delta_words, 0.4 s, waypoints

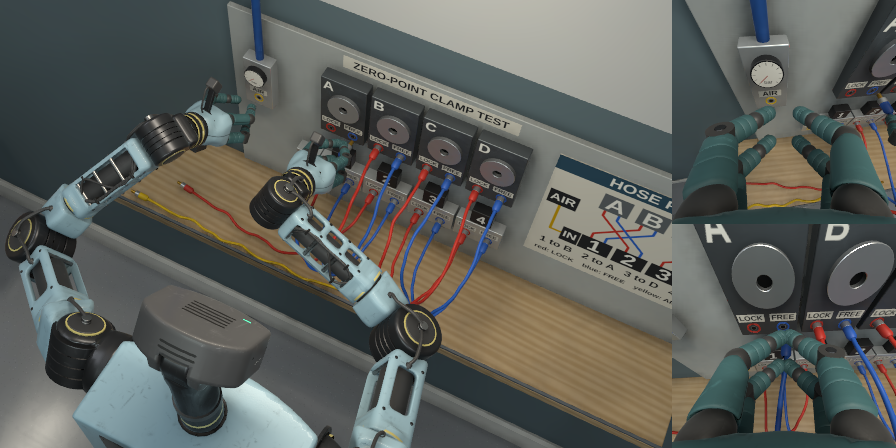R 27 1264 939, 46 43 78, 86 0 -50, 0, tips 19 -3 131, 19 6 133, -19 5 131, -19 -6 132. L -151 1235 1007, 49 53 69, 82 0 -58, 17, tips 19 17 131, 19 -16 131, -19 -17 131, -19 17 131. Base. Camera 1559, 2 85 53, 100 -2 0

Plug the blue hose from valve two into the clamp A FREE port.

R right 3 up 1 away 4 tipnear 1 ccw 6 tipleft 1 open 1t500532475i500452454m500457459r500544458 L right 0 tipaway 0 open 1t500500500i500500500m500500500r500500500
